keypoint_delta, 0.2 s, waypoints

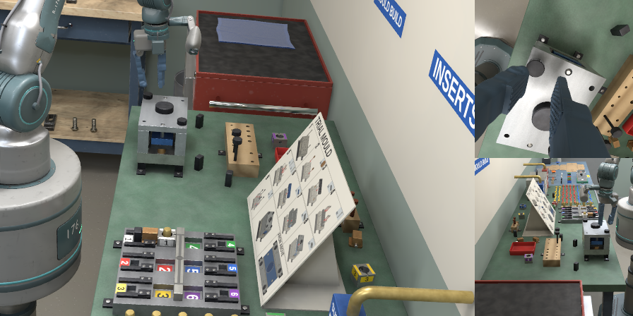R -138 773 1800, 8 100 2, 98 -8 19, 31. Base. Camera 967, 5 48 88, 99 -11 0

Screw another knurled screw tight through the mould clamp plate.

R531491488502500489491501520
